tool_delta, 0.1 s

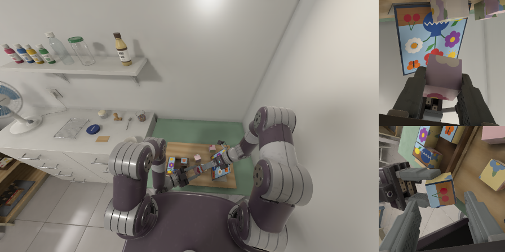R 102 700 302, -71 70 -4, 60 63 50, 57. L 40 744 292, 89 13 45, -39 -32 86, 41. Base. Camera 872, 0 75 66, 100 0 0

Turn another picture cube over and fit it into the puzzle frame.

R499499527501501499500 L500500500500500500494
